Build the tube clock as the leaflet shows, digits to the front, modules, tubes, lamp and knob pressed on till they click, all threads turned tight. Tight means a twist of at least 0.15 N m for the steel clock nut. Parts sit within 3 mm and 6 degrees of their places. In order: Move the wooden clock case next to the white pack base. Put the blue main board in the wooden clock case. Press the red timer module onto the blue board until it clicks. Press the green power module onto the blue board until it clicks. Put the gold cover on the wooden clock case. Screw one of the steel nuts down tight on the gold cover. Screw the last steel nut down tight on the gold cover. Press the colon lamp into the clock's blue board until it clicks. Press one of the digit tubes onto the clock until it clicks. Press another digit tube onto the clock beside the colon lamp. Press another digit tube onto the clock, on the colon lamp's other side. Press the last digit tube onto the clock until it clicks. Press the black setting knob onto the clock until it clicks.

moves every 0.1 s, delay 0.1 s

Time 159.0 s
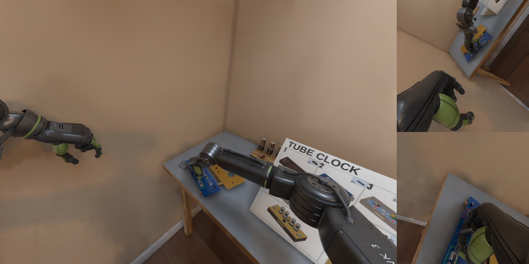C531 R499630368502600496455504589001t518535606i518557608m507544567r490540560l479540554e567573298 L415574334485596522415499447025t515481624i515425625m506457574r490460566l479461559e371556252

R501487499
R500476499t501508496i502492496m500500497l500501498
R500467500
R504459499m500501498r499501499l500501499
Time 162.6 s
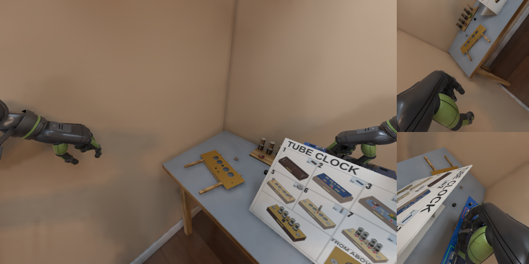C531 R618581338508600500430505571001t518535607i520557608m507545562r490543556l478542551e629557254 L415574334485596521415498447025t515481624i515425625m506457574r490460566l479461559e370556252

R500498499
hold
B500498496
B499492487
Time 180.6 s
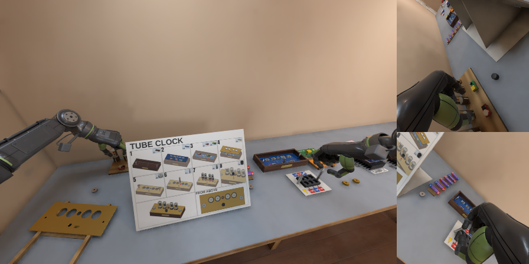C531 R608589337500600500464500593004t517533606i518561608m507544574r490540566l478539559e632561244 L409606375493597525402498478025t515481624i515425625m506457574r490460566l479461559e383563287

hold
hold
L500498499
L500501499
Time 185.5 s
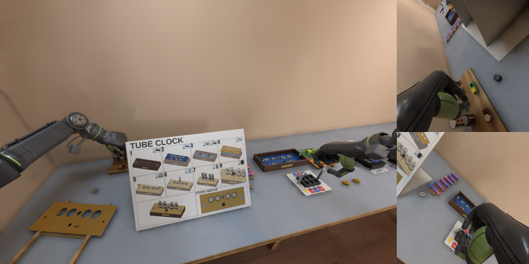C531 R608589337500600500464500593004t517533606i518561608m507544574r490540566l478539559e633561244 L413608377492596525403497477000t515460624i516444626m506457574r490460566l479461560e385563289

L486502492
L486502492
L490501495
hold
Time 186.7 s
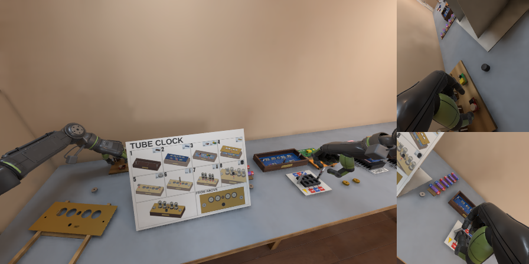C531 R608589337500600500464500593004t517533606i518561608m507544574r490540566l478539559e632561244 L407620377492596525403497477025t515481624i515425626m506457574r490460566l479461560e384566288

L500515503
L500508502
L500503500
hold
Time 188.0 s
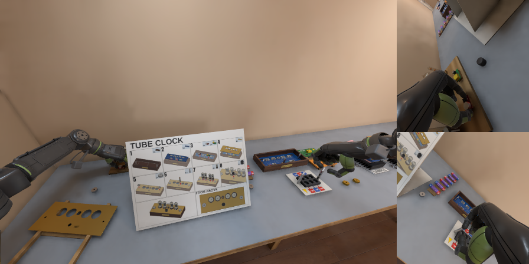C531 R608589337500600500464500593004t517533606i518561608m507544574r490540566l478539559e632561244 L406626378492596525403498477015t515475624i515434626m507457574r490460566l478461559e386570291

Lm500500497r500500497
Li501507499m500500497l501500498
L500500499r500499498l500499498
hold
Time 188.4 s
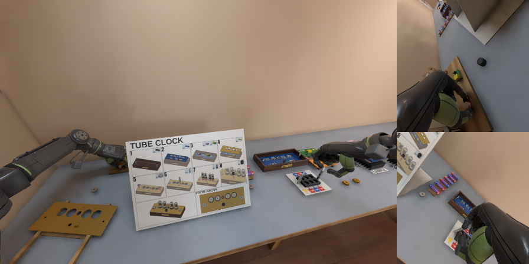C531 R608589337500600500464500593004t517533606i518561608m507544574r490540566l478539559e632561244 L406626378493596525403498477013t515475624i515436626m507457569r490460562l479460556e386570291

Li501506499m500500499
Lt500497499i500503499
Lt500501500i500499500m500500501r500501501l500501501
Lt500503500i500497500m500500501
Lt500504500i500496500
hold
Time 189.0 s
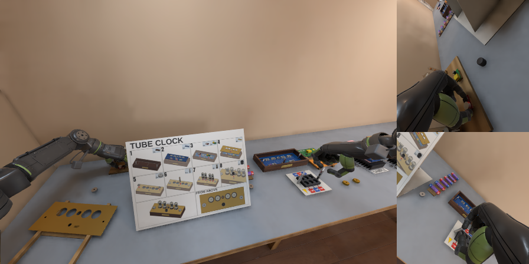C531 R608589337500600500464500593004t517533606i518561608m507544574r490540566l478539559e632561244 L406626378493596525403498477016t515476624i515434626m507457570r490460562l478460556e386570291

Li500498500
Lt500499500i500497500m500500501r500500501l501500501
Lm500500502r500500502l501500502
Ll500500502
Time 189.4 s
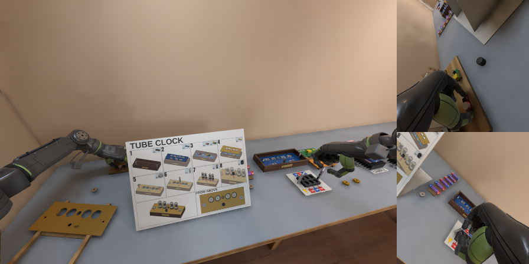C531 R608589337500600500464500593004t517533606i518561608m507544574r490540566l478539559e632561244 L406626378492597525403498477020t515478624i515430626m507457570r490460563l479461557e386570291

L500499499t500498500i500504499m499500504r500499503l500500502
Lt500496500i500506499l500500502
Lt500496500i500506500
Lt500499500i500501500
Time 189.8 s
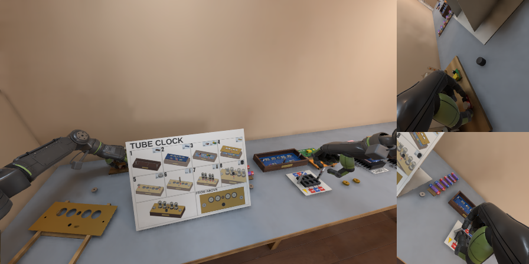C531 R608589337500600500464500593004t517533606i518561608m507544574r490540566l478539559e632561244 L406627378492596525403498477017t515476624i515432625m506457574r490460566l479461559e386570291

Lt500496499i500503499m500500499l500500499
Lt501491498i501509497m500500497r500500497l500500497
Lt501488497i502512497l501500497
Lt501495499i501505499m500500497
Lm500500497r500500497l501500498
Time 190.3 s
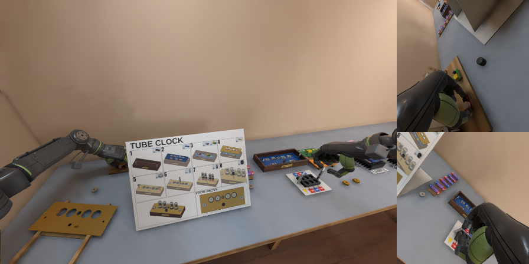C531 R608589337500600500464500593004t517533606i518561608m507544574r490540566l478539559e632561244 L406626378492596525403498477013t515474624i516435624m506457572r490459564l479461557e386570291

Lm500500497
Lt500494499i500504499l500499498
hold
Lt500498500i500502500l500499500
Lt500501500i500499500m500500501r500500501l500501501
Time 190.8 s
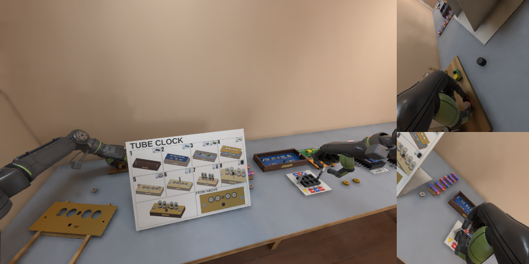C531 R608589337500600500464500593004t517533606i518561608m507544574r490540566l478539559e632561244 L406626378493596525403498477014t515474624i515435625m506457568r491460561l479460555e386570291

Lt500502500i500498500l500501501
hold
hold
hold
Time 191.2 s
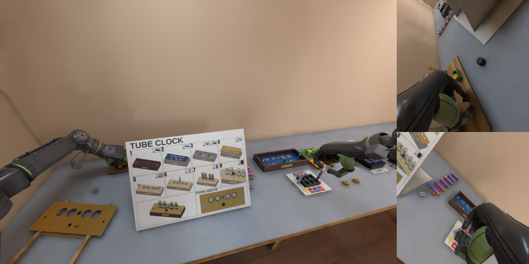C531 R608589337500600500464500593004t517533606i518561608m507544574r490540566l478539559e632561244 L406626378492597525403498477017t515476624i515433625m506457569r491460562l479461556e386570291

Lt501500500
L500497499t501498501i500497501m500500505r499500504l500500504
Lt500496501
Lt500496500i500503500l500500503
Lt500491498i501511498m500499498r500500498l500500499
Lt501493498i501509498m500500497l501500497
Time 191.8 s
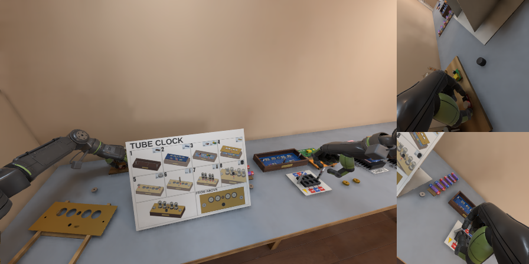C531 R608589337500600500464500593004t517533606i518561608m507544574r490540566l478539559e632561244 L406626378492597525403498477016t515474625i515430626m506457574r490460566l478461559e386570291

Lt501493498i501508498m500500497
Lm500500497r500500497l501499498
Lt500492498m500500497l500499498
Lt501491498i501508498m500500497r500500497l500500498
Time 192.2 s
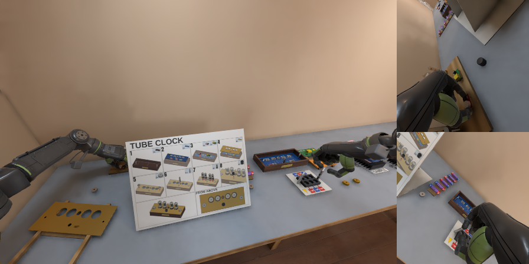C531 R608589337500600500464500593004t517533606i518561608m507544574r490540566l478539559e632561244 L406626378492596525403498477012t515472624i516434625m506456570r490460562l479460556e386570291

Lt501490498i501509498m500500497r500499497l500500498
Lt501489497i501510497m500500497l500499498
Ll500500498
Lt500495499i500505499m500500501l501500500
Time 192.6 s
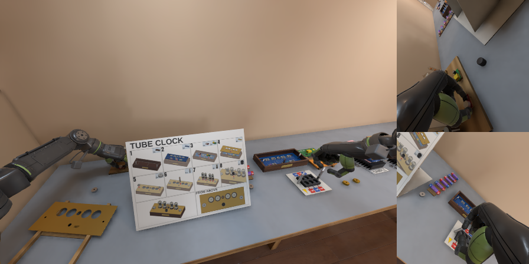C531 R608589337500600500464500593004t517533606i518561608m507544574r490540566l478539559e632561244 L406626378492596525403498477012t515472624i515434625m506456566r490459559l478460554e386570291

Lt500501500i500499500r500501501l500501501
Lt500503500i500497500
Lt500503500
hold
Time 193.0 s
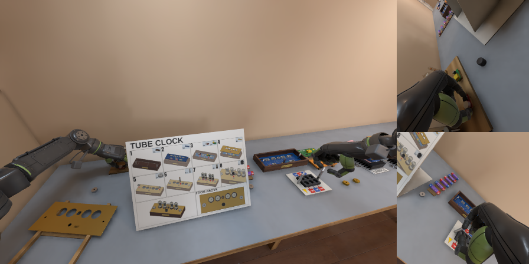C531 R608589337500600500464500593004t517533606i518561608m507544574r490540566l478539559e632561244 L406626378492596525403498477015t515474624i515432625m506456567r490460560l478460554e386570291

Li500499500
L501498499
L501497499t500498501i500500501m500500506r500500505l501500505
Lt500496501i500503501m500500507r500500506
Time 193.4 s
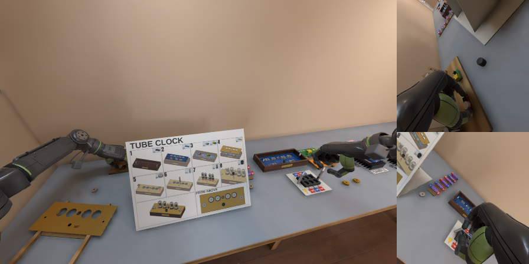C531 R608589337500600500464500593004t517533606i518561608m507544574r490540566l478539559e632561244 L407626378492597525403498478017t515475624i515431625m506456567r490460560l478461554e386570291

Lt500495500
Lt500498500i500506500l500500502
hold
Lt501493498i501506498
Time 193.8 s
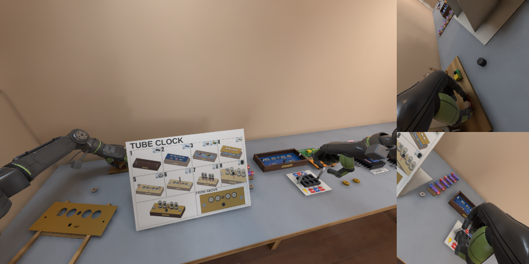C531 R608589337500600500464500593004t517533606i518561608m507544574r490540566l478539559e632561244 L407626378492596525403498477013t515473625i515433626m506457574r490460566l479461559e386570291

Lt501487497i501510497m500500497r500500497l500500498
Lt501482495i502514495l501500497
Lm500500497
Lm500500497r500500497l501499497
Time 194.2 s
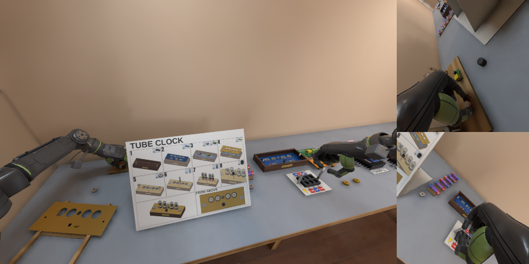C531 R608589337500600500464500593004t517533606i518561608m507544574r490540566l478539559e632561244 L406626378492596525403498477011t515472625i515435625m507456572r490460563l479461557e386569291

Lm500500497r500500497
Lt502485496m500500497l501500498
Lm500500497r500500497l500500498
hold
L500497499m500500497r500499497l500500498
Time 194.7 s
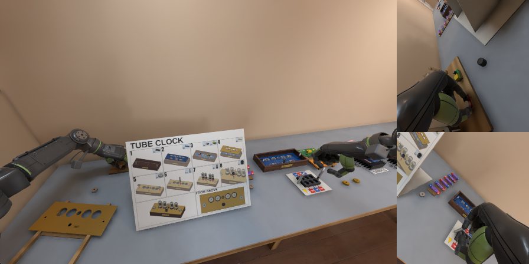C531 R608589337500600500464500593004t517533606i518561608m507544574r490540566l478539559e632561244 L407626378492596525403498477011t515472625i515435625m507456568r490460560l479460555e386569291

L500494499
L500491499t502484495m500500497l500499498
L501491499
L501493499t501491498i501506499m500499498r499499499
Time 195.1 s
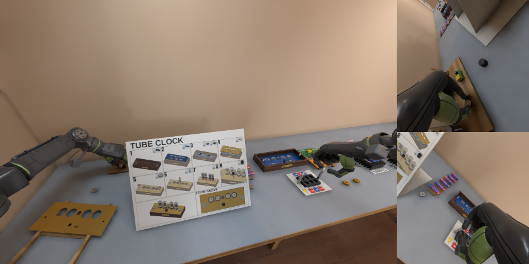C531 R608589337500600500464500593004t517533606i518561608m507544574r490540566l478539559e632561244 L406624378492596525403498477001t515465623i516442623m507456565r490459557l479460552e386569291

Lt501494498l500499499
Li501506498r500499499
Lt500493498i501509497r500498499
Lt500493498
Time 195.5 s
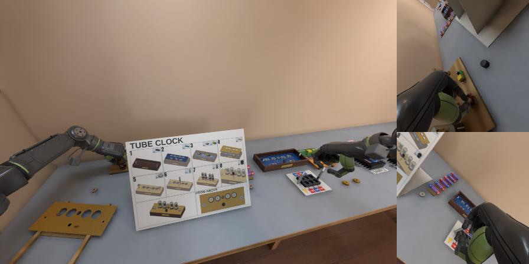C531 R608589337500600500464500593004t517533606i518561608m507544574r490540566l478539559e632561244 L407622378492597525403498477000t516461622i516442624m507455563r490458556l478458551e386568290

hold
L499499499502501497500
L497500499504502493500t501492498
L495501498505503490500
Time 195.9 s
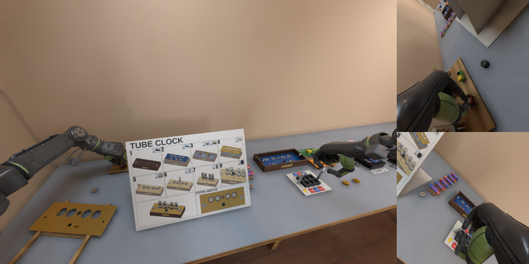C531 R608589337500600500464500593004t517533606i518561608m507544574r490540566l478539559e632561244 L406622378494596526402500478000t515461622i516443624m507455563r490457556l478458551e386569290

L495502498505504489500i502510497
L496502498505504489500
L497501498504503491500
L498501498503502494500
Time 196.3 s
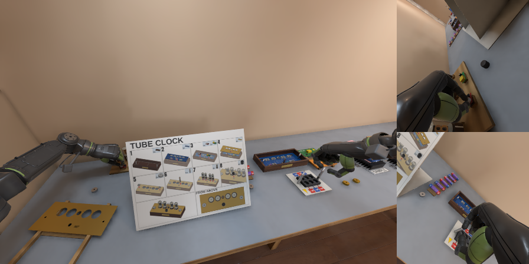C531 R608589337500600500464500593004t517533606i518561608m507544574r490540566l478539559e633561244 L405623378511594533403517484000t516460623i516442624m507455563r490457556l478458551e386572289

L499502498502501496500t500491497i501511496
L499501499501501497500
L500500499
Le500496500
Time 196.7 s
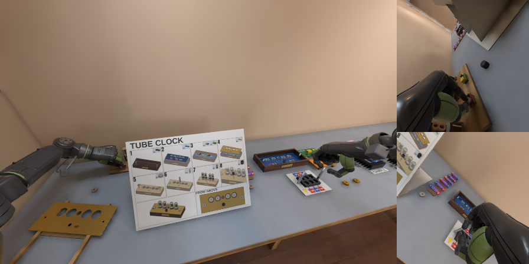C531 R608589337500600500464500593004t517533606i518561608m507544574r490540566l478539559e632561244 L404624378519592536404525487000t515460623i516443625m507455563r490457556l478458551e387574290

hold
hold
Lt502492497
Lt501497499i501505499
